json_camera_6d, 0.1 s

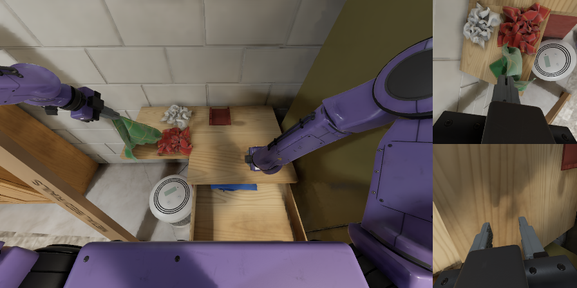R 160 65 678, -4 6 100, -6 -100 6, 46. L -387 -107 547, 21 16 96, 8 98 -18, 2. Base. Head 0 54. Camera 1529, 0 -58 -81
{"right": {"position": [0.160, 0.065, 0.678], "rotation": [-0.997, 0.060, -0.043, -0.062, -0.996, 0.062], "gripper": 0.046}, "left": {"position": [-0.387, -0.107, 0.547], "rotation": [0.974, -0.116, -0.194, 0.081, 0.981, -0.178], "gripper": 0.002}, "base": [0.000, 0.000, 0.000], "head": [-0.001, 0.949]}

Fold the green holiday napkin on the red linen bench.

{"right": {"position": [0.160, 0.065, 0.678], "rotation": [-0.997, 0.060, -0.043, -0.062, -0.996, 0.062], "gripper": 0.046}, "left": {"position": [-0.387, -0.107, 0.547], "rotation": [0.974, -0.115, -0.194, 0.081, 0.981, -0.178], "gripper": 0.000}, "base": [0.000, 0.000, 0.001], "head": [-0.001, 0.946]}
